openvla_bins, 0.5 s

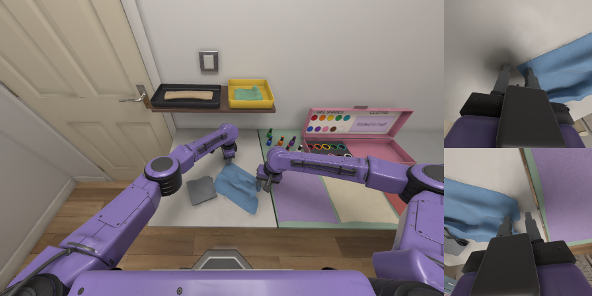R 188 169 692, -8 63 77, 97 22 -8, 31. L 28 68 811, 0 66 75, 26 72 -64, 35. Base. Head 0 50. Camera 678, 0 -64 -77

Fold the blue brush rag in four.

128 126 129 128 110 106 85 128 128 128 128 128 128 94 128 128 128 128 128
